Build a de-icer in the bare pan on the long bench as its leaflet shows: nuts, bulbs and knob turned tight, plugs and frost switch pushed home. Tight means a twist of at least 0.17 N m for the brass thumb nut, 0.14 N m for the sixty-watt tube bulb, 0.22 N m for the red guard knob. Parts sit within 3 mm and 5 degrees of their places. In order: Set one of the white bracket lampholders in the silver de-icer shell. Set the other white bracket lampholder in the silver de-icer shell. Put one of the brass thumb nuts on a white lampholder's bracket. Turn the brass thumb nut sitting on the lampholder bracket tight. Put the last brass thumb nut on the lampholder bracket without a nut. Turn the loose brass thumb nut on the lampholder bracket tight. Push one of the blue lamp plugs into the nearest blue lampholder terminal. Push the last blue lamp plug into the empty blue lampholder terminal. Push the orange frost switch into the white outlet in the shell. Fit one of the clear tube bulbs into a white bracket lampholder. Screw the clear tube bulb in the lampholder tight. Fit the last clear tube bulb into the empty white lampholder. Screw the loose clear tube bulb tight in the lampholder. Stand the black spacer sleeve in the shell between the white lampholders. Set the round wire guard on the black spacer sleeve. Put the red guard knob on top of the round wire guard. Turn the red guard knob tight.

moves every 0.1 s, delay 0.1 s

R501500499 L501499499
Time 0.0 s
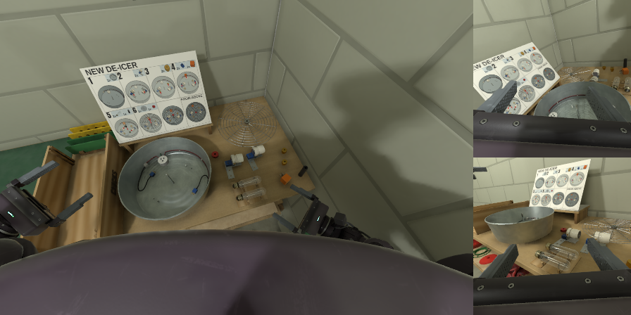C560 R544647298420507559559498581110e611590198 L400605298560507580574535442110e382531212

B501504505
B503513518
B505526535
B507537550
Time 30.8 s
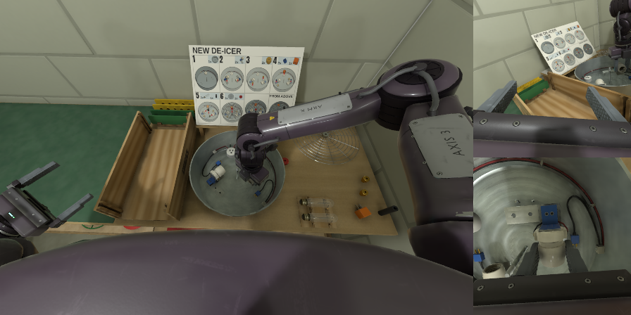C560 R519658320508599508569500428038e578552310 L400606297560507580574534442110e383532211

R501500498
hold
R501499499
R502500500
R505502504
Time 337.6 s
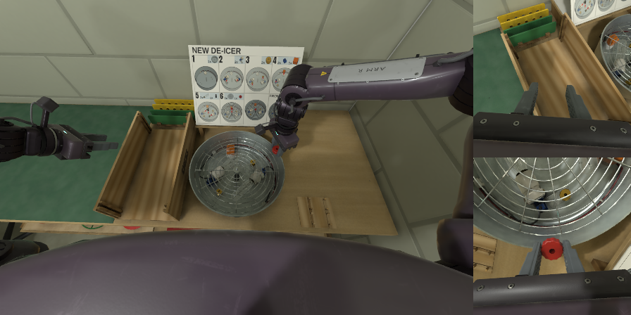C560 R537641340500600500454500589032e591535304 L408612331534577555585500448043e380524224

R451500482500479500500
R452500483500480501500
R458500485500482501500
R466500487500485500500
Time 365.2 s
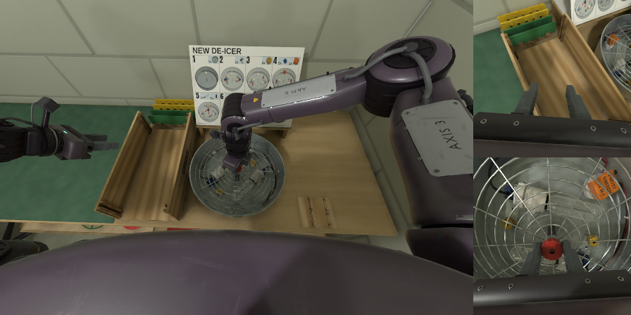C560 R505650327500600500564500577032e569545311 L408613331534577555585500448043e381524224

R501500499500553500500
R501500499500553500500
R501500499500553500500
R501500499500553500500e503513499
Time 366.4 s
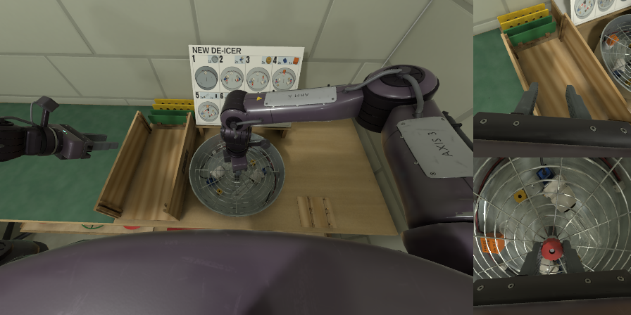C560 R505650327500600500497500400032e572554311 L408612331534577555585500448043e381525224

R500500499501553500500e498500500
R500500499501554500500e499502500
R500500499501554500500e499501500
R501500499501553500500e499501500
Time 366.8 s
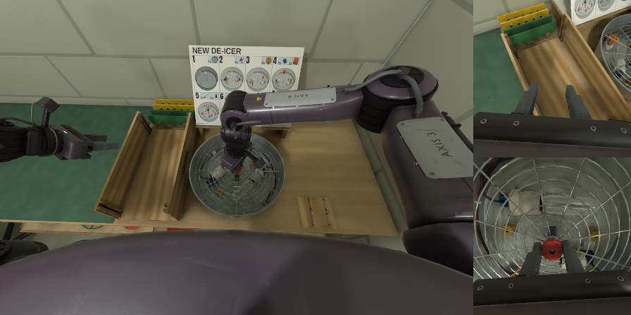C560 R505649327500600500425500434032e572554311 L408612331534577554585500448043e381524224

R501500499500553500500
R501500499500553500500
R501500499500541500500e501509499
R501499499500519500500
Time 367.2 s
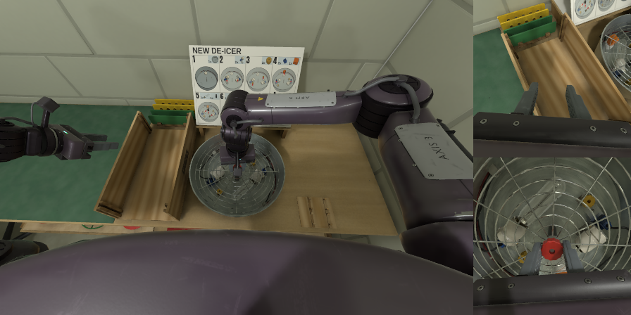C560 R505650327500600500400500503032e573558311 L408612331534577555585500448043e381525224

hold
hold
R501499499501500500511
hold
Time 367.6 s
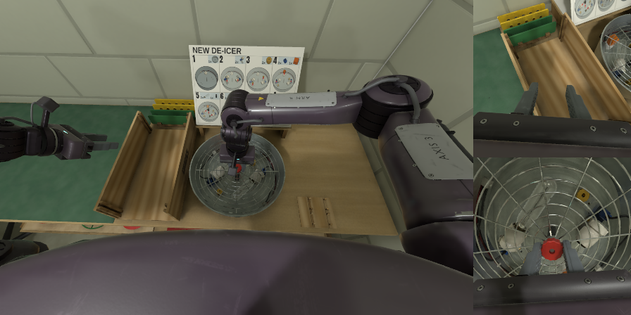C560 R505650327500600500400500506032e573558311 L408612331534577555585500448043e381524224

R501499499500500500500
hold
hold
hold
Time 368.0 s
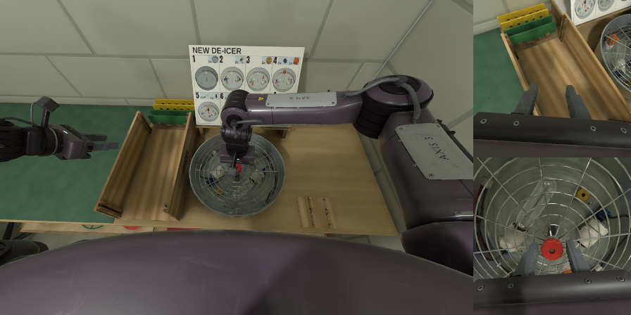C560 R505650327500600500400500507043e573558311 L408612331534577555585500448043e381524224

R501500499500496500500
R501500499500477500500
R500499499500457500500
R501499499500449500500e494487502
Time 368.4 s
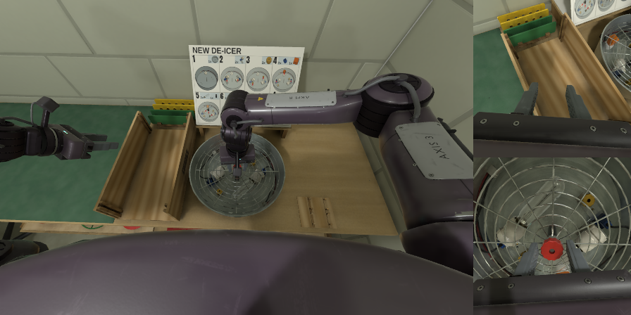C560 R505650327500600500404500472043e572556311 L408612331534577555585500448043e381524224

R501499498500448500500
R501499499500448500500
R501499499500447500500e494484502
R501500499500447500500
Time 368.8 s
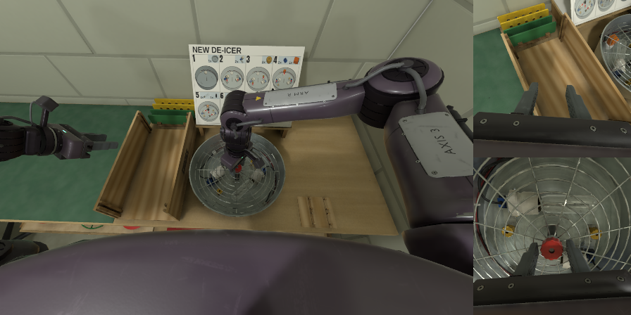C560 R505650327500600500454500411043e571549311 L408612331534577555585500448043e381524224

R501499499500448500500
R501499499500448500500e492484500
R501499499500447500500
R501499499500447500500
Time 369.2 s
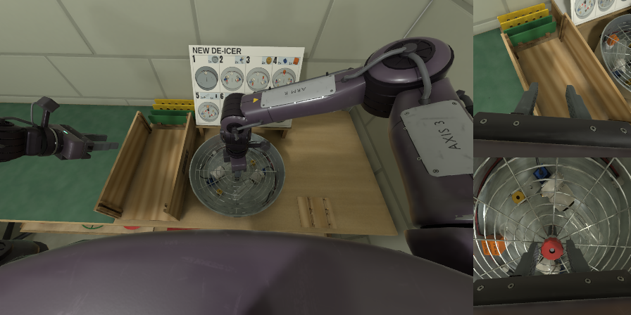C560 R505650327500600500533500406043e567543311 L408613331534577555585500448043e381524224

R501499499500448500500e490482498
R501499499500448500500
R501499499500447500500
R501499499500447501500e488483497
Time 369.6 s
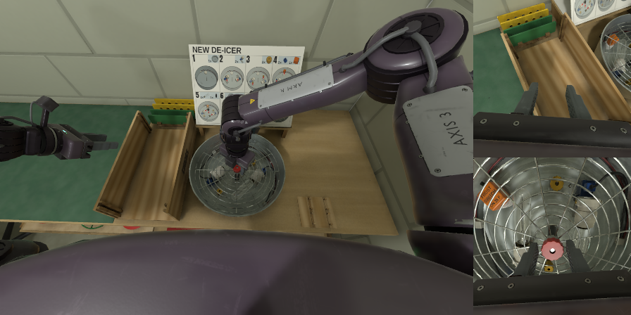C560 R505649327501600500591499459043e563535310 L408612331534577555585500448043e381524224

R501499499500448501500e491489498
R501499499500448500500e494495499
R502500499500451500500e498501500
R501500499500470500500
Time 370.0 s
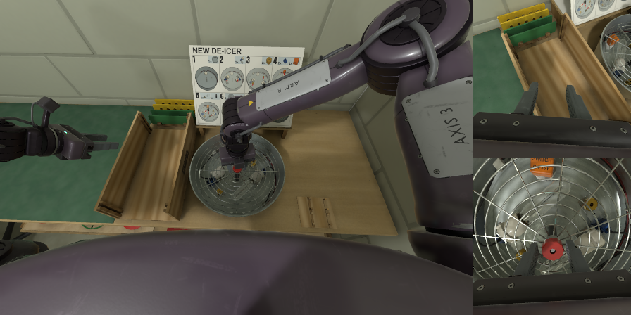C560 R505650327500600500593500536043e561532310 L408613331534577555585500448043e381525224

R501500498500490500500
hold
R501499499501500500485
hold
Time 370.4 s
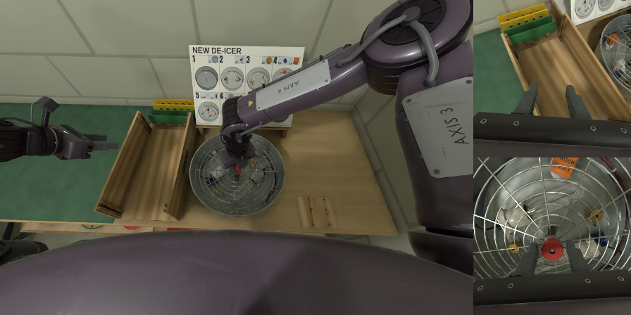C560 R505650327500600500589499545043e560531309 L408612331534577555585500448043e381524224

hold
hold
hold
hold
R501499499500504501495
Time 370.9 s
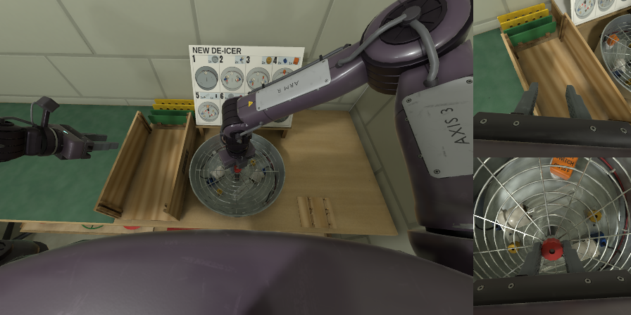C560 R505650327501600501589499545032e560531309 L408612331534577555585500448043e381524224

R501499499500523501500
R501499499500544501500
R500499498500552501500
R500499498500553501500
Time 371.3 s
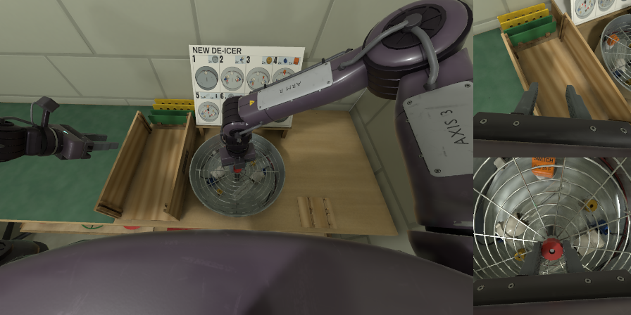C560 R506650327501600500600499501032e564537311 L408612331534577555585500448043e381524224

R500499498500554501500
R500500498500554501500e509517502
R500499499500553501500
R500500499501553501500
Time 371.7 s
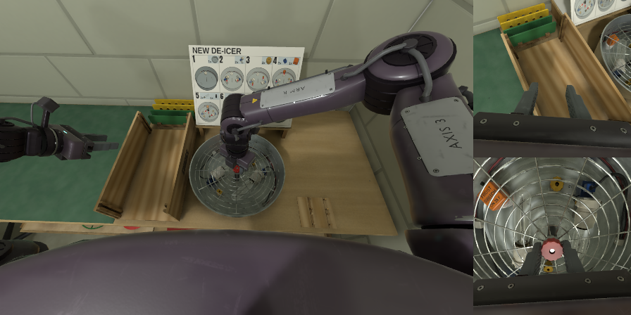C560 R505651327501600500568499427032e568546311 L408613331534577555585500448043e380525224

R500500499501554501500e506516500 Le500503503
R500500499500554501500
R500500499500553501500
R500500499501554500500
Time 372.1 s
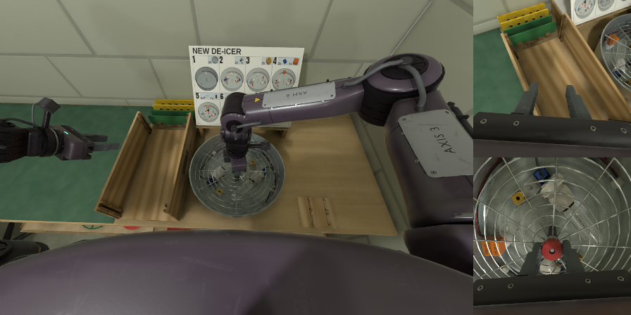C560 R505650327500600500492500400032e571552311 L408613331534577555585500448043e381524224

R500500499501554500500e499506500
R500500499500554501500e500500500
R501500499500555501500
R501499498500551500500
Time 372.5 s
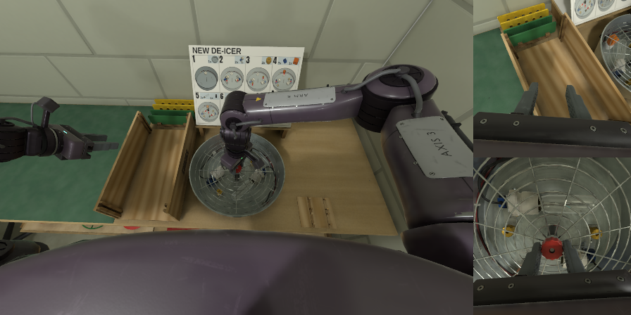C560 R505650327500600500422500438033e573555311 L408612331534577555585500448043e381524224

R501499498501531500500
R501499498500511500500
R501500498500503500500
hold
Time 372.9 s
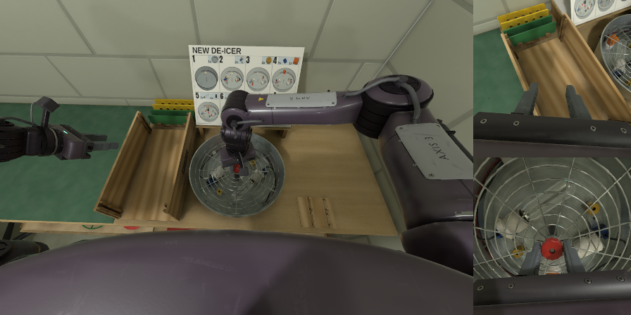C560 R505650327500600500404500471033e573558311 L408612331534577555585500448043e381524224

hold
R501500499500500500512
hold
hold
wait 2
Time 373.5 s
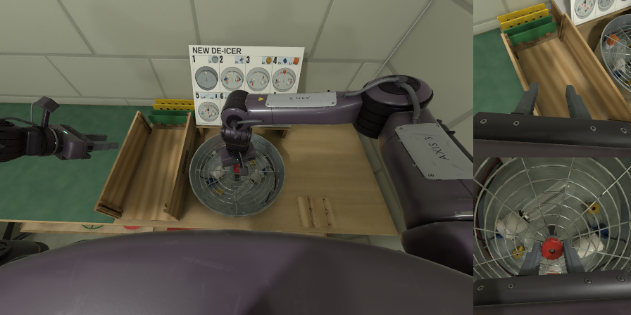C560 R505650327500600500404500471033e573558311 L408612331534577555585500448043e381524224

hold
hold
hold
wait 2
R502479499501494501500e500475502
